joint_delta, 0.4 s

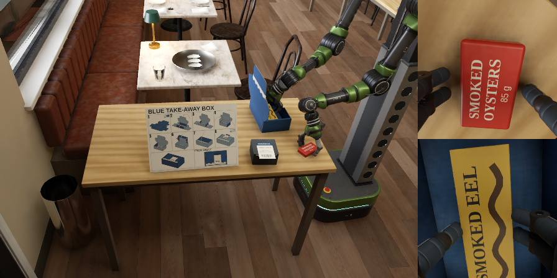R joints -29 22 58 -31 -51 -140, 596 -5 50, -1 -14 -99, -100 1 1, 50, tips 0 -34 146, 12 33 146, -12 33 146. L joints 1 9 71 -37 -97 -67, 485 294 19, 0 0 -100, -39 92 0, 77, tips 0 47 145, 12 -47 147, -12 -47 147. Torso joints 759. Base. Camera 1271 1470 1173, -17 -74 -65, -98 20 3

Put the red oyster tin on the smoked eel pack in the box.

R500507465487526520485t500511498i500491498m500492499 L500499499500502502497t500498500i500504500m500503500 B500500500
